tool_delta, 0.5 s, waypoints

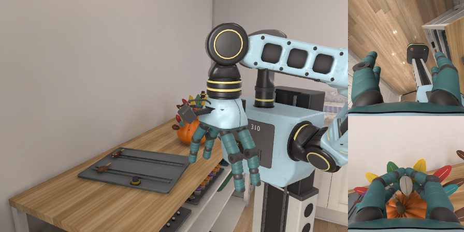R 109 379 1632, -88 2 47, 46 26 85, 0, tips 19 -8 130, 19 6 131, -19 22 131, -19 -21 131. L 86 217 458, 0 100 0, -53 0 85, 112, tips 19 66 131, 19 -66 131, -19 -66 131, -19 66 131. Base. Camera 587, 0 25 97, 100 1 0

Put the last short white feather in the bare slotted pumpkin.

R500500500500500500535t500483501i500520501m500503500r500496500 L500500500500500500500 B500500500
